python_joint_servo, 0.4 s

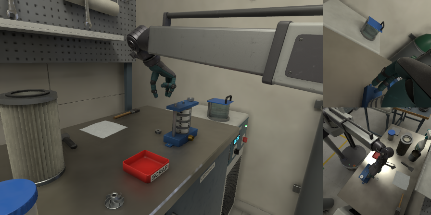R joints 8 96 318 -37 -99 92, 822 -218 172, 0 1 -100, -26 -97 -1, 40, tips 15 20 122, 24 76 123, 6 75 123, -8 32 78, -18 32 70. Torso joints 694. Base. Camera 330 340 319, 64 -72 -26, -74 -67 4
arm.servo_j([0.138, 1.670, 0.318, -0.640, -1.725, 1.610])
arm.gripper.move(0.040)
arm.move_thumb(0.015, 0.020, 0.122)
arm.move_index(0.024, 0.076, 0.123)
arm.move_middle(0.006, 0.075, 0.123)
arm.move_ring(-0.008, 0.032, 0.078)
arm.move_little(-0.018, 0.032, 0.070)
torso.move(0.694)
base.move(0.000, 0.000, 0.000)

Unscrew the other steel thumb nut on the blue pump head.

arm.servo_j([0.221, 1.716, 0.310, -0.634, -1.883, 1.743])
arm.gripper.move(0.041)
arm.move_thumb(0.015, 0.020, 0.121)
arm.move_index(0.024, 0.075, 0.122)
arm.move_little(-0.018, 0.033, 0.071)
